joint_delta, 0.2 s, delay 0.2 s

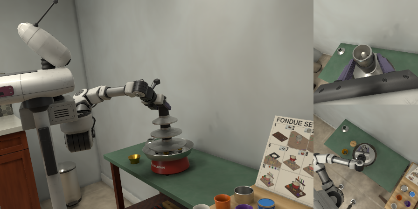R joints -81 106 67 133 117 97 -88, 691 162 332, 64 50 -59, 61 -79 0, 64. Torso joints 566. Base. Camera 124 -1309 652, 34 92 -19, 93 -36 -11

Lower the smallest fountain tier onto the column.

R498510469511471519494500 B500500500
